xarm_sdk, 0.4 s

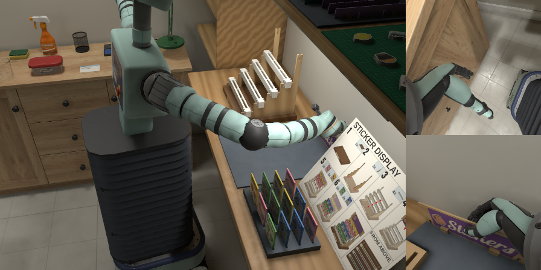R 654 -320 940, 8 61 -79, 99 -13 0, 15, tips 13 26 105, 17 53 106, 3 54 105. L 68 430 752, -24 -52 -82, -34 -74 57, 81, tips 13 10 103, 18 -89 104, 3 -90 105. Base. Camera -162 -1284 1844, 24 75 -62, 95 -32 -1
right.set_servo_cartesian([653.9, -320.3, 940.3, -180.0, -38.1, 82.3])
right.set_gripper_position(157)
right.move_thumb(12.9, 25.7, 104.8)
right.move_index(17.5, 52.8, 105.6)
right.move_middle(3.2, 53.6, 105.4)
left.set_servo_cartesian([67.9, 430.0, 751.6, 144.9, 0.0, -24.9])
left.set_gripper_position(850)
left.move_thumb(12.7, 10.3, 103.3)
left.move_index(17.8, -89.0, 104.3)
left.move_middle(3.4, -89.5, 105.2)
base.move(0.0, 0.0, 0.0)

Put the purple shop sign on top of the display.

right.set_servo_cartesian([653.9, -319.9, 937.3, -180.3, -37.7, 83.0])
right.set_gripper_position(152)
right.move_thumb(12.9, 25.7, 105.0)
right.move_index(17.5, 53.0, 105.8)
right.move_middle(3.2, 52.4, 105.6)
left.set_servo_cartesian([67.8, 430.0, 751.7, 145.0, 0.0, -24.9])
base.move(0.1, 0.1, 0.0)
